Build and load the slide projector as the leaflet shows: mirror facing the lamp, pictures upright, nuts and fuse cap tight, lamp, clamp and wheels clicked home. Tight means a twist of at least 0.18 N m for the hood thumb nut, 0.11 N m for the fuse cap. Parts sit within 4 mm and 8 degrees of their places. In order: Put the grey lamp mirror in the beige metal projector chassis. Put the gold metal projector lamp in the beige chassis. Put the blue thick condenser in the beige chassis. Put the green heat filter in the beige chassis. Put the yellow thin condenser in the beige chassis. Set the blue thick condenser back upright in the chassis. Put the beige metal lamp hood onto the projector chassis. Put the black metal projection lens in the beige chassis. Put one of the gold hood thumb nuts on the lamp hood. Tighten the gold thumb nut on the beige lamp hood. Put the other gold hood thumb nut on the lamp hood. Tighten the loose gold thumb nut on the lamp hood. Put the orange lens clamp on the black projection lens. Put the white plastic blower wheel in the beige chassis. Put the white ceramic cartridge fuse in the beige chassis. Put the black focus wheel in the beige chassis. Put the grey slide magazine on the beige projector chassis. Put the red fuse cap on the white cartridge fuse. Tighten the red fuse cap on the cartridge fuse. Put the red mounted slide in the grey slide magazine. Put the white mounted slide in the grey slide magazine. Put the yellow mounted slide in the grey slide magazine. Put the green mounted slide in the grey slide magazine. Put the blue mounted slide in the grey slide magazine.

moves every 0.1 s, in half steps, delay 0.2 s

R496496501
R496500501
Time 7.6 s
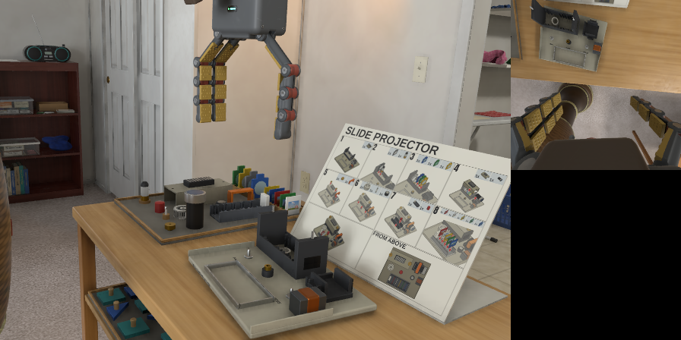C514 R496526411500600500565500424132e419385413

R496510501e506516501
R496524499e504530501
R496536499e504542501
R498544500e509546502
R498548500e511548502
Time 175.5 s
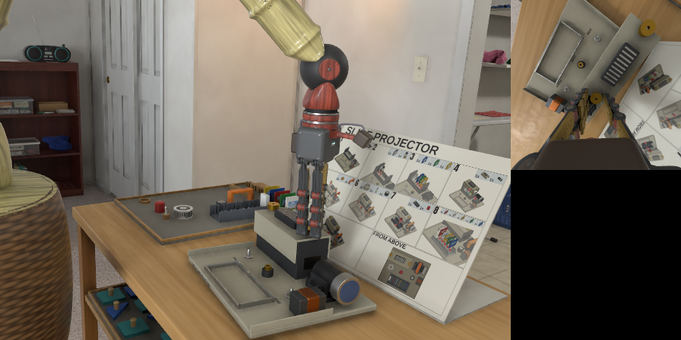C514 R529576465501600499530501595031e448440460

hold
hold
hold
hold
hold
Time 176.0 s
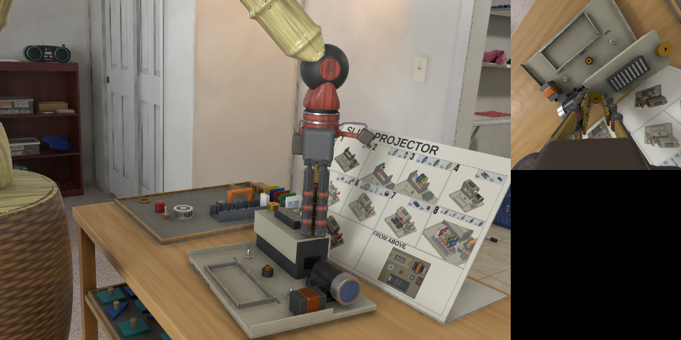C514 R529576465501600499518501598023e448440460

R496496499500504500500
R498496499500538498500
R498496499500580498500
R496496499500604500500
R496496499500610500500
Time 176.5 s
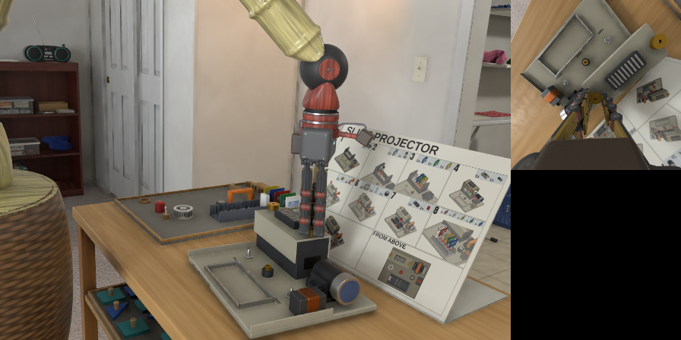C514 R529576465501600499545500589023e447440460

R495496497500612500500
R493496497500612500500
R494496499500610500500
R494496499500610500500
R492496500500612500500
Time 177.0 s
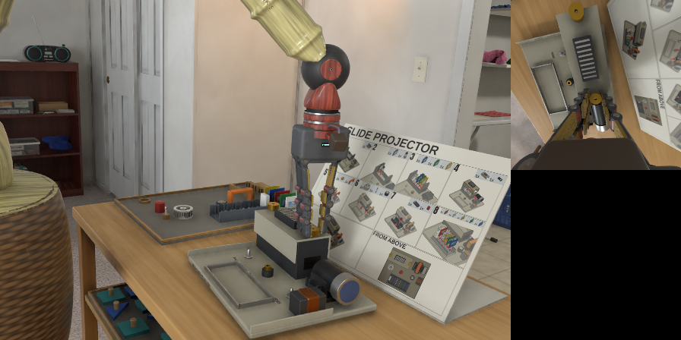C514 R529576465500600499600500507022e448441460

R492496500500612500500
R492496500500612500500
R492496502500612500500
R492496502500610500500
R492496502500610500500
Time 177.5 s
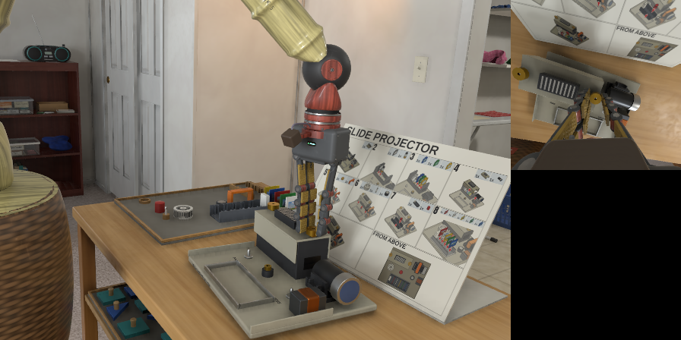C514 R529576465500600499565500424022e448441459

R492496502500612500500
R493496504500612500500
R495496503500612502500
R495496503500612500500
R495496503500612500500
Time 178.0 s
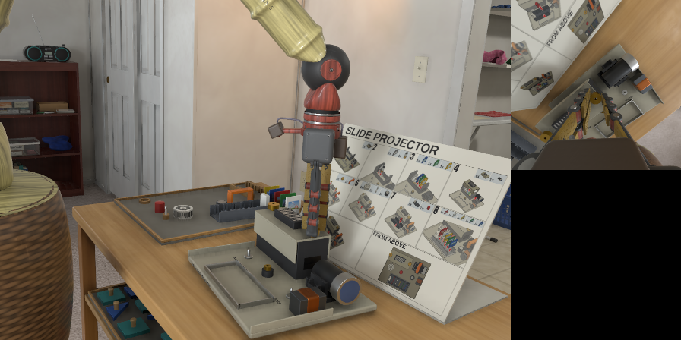C514 R529576465500600499468499405022e448441459

R497496503502610500500
R497496503502610500500
R497496503501612498500
R499496502500612498500
R499496502501610498500
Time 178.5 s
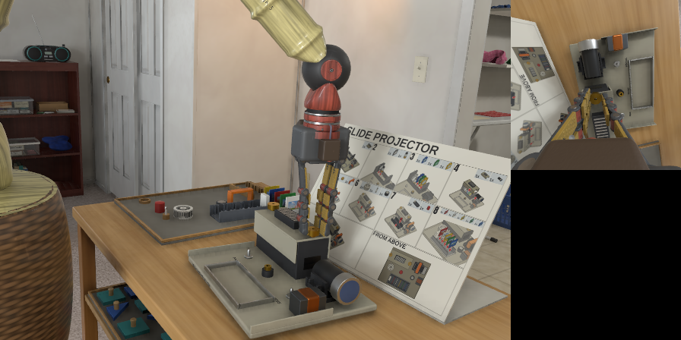C514 R529576465500600500401500490022e448441459

R498496500501610498500
R500496500501612498500
R500496500500612498500
R500496500500606498500
R500496500500572498500
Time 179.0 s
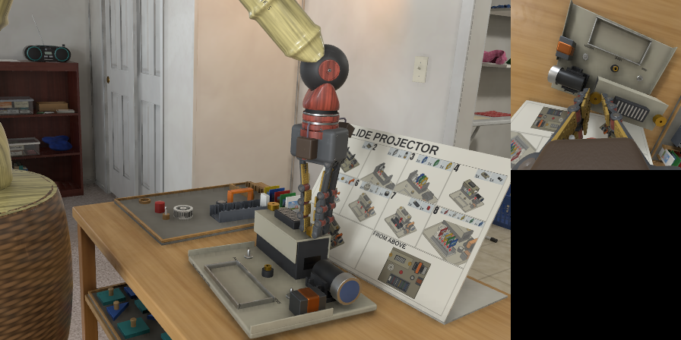C514 R529576465501600500441501581022e448441459

R500496498500528498500
hold
hold
R498496500500500500500
hold
hold
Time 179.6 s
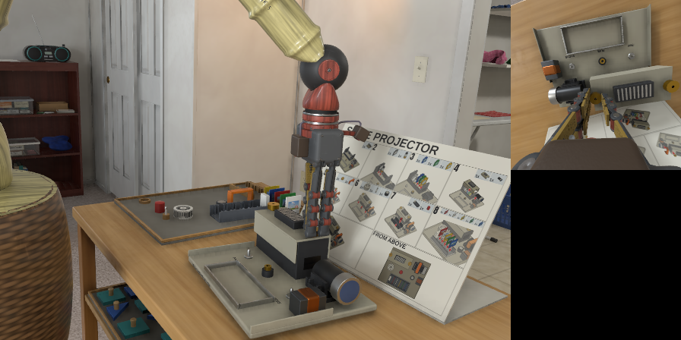C514 R529577465501600500470500595022e448441459

hold
R496496501500500500500
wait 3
R496496501500500500510
R496496501500500500508
hold
hold
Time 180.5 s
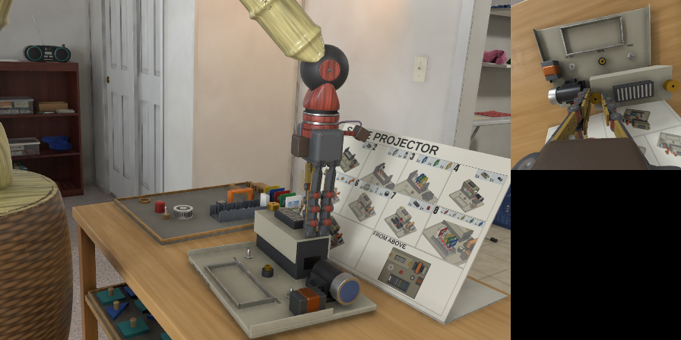C514 R529577465501600500471500596023e448440459

hold
hold
R498496499500494500500
R500496498500458498500
R500496498500416498500
